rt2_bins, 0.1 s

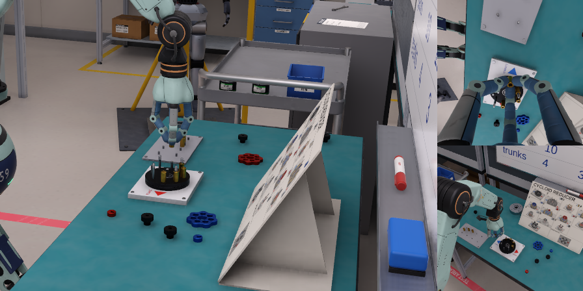R 434 114 92, -1 1 -100, 99 -13 -1, 6, tips 0 -11 146, 10 6 146, -9 5 146. Base. Camera 957 -1376 656, -25 90 -34, 96 28 5

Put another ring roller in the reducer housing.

0 130 120 125 128 128 119 255 128 128 128 128 128 128 128 128 128 128 128 128
